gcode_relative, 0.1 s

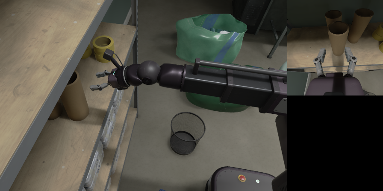R 58 849 1184, 1 92 -40, 100 -1 0, 49. Camera -421 604 1743, 62 11 -77, 19 -98 2

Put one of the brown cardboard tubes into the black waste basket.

G4 P0
